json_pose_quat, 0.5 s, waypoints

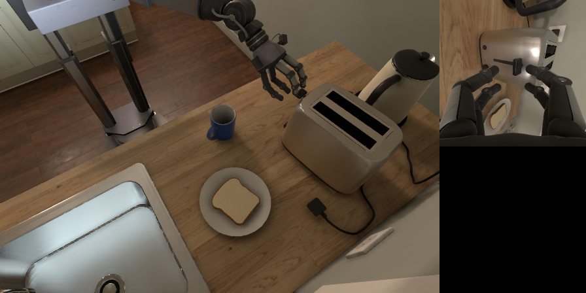R 889 426 165, 78 22 -59, 56 16 81, 45, tips 18 -31 147, 18 30 147, -18 30 147, -18 -30 147. Camera 1214 -4 711, -43 26 -86, 53 85 -1
{"arm": {"position": [0.889, 0.426, 0.165], "rotation": [0.274, 0.538, 0.709, 0.363], "gripper": 0.045, "thumb": [0.018, -0.031, 0.147], "index": [0.018, 0.030, 0.147], "middle": [-0.018, 0.030, 0.147], "ring": [-0.018, -0.030, 0.147]}}

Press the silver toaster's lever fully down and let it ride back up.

{"arm": {"position": [0.889, 0.426, 0.139], "rotation": [0.275, 0.538, 0.709, 0.364], "thumb": [0.018, -0.030, 0.147]}}
